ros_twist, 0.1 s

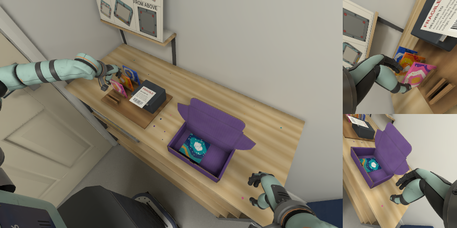R 447 -229 178, -7 12 -99, 88 48 0, 26, tips 13 20 105, 18 59 105, 3 58 105. L 469 453 115, -5 34 -94, -99 -13 1, 41, tips 13 -12 104, 18 -66 105, 4 -66 105. Base. Camera 281 -133 646, 36 40 -84, 68 -73 -6

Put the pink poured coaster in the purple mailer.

right_twist: {linear: {x: 0.000, y: 0.000, z: 0.000}, angular: {x: 0.00, y: 0.00, z: 0.00}}
right_gripper: {position: 0.026}
right_thumb: {thumb_x: 0.000, thumb_y: 0.000, thumb_z: 0.000}
right_index: {index_x: 0.000, index_y: 0.000, index_z: 0.000}
right_middle: {middle_x: 0.000, middle_y: 0.000, middle_z: 0.000}
left_twist: {linear: {x: -0.002, y: -0.001, z: -0.050}, angular: {x: 0.00, y: 0.00, z: 0.00}}
left_gripper: {position: 0.033}
left_thumb: {thumb_x: 0.000, thumb_y: 0.000, thumb_z: 0.000}
left_index: {index_x: 0.000, index_y: 0.000, index_z: 0.000}
left_middle: {middle_x: 0.000, middle_y: 0.000, middle_z: 0.000}
cmd_vel: {linear: {x: 0.000, y: 0.000}, angular: {z: 0.00}}
